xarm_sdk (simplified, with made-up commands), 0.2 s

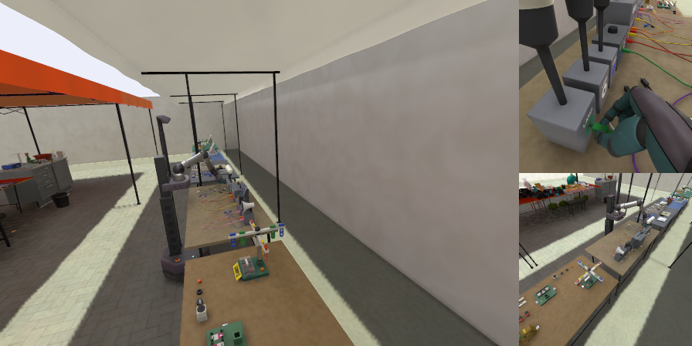R 547 321 55, 56 -2 -83, -3 -100 0, 0, tips 16 37 124, 16 59 125, 7 45 62, -10 43 56, -22 42 50. Base. Camera 225 -2296 882, 28 92 -27, 95 -30 -5
arm.set_servo_cartesian([546.9, 321.5, 55.0, 180.0, -33.8, -1.7])
arm.set_gripper_position(4)
arm.move_thumb(16.2, 36.7, 123.6)
arm.move_index(15.7, 58.9, 125.2)
arm.move_middle(6.7, 45.4, 62.4)
arm.move_ring(-10.1, 42.8, 55.5)
arm.move_little(-21.9, 42.0, 50.5)
base.move(0.0, 0.0, 0.0)

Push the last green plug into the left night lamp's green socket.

arm.set_servo_cartesian([552.6, 321.7, 54.9, 180.1, -33.9, -1.7])
arm.set_gripper_position(0)
arm.move_thumb(18.2, 53.7, 117.6)
arm.move_index(18.7, 39.9, 117.2)
arm.move_middle(6.6, 44.5, 62.8)
arm.move_ring(-10.3, 43.1, 55.2)
arm.move_little(-21.5, 42.0, 50.5)
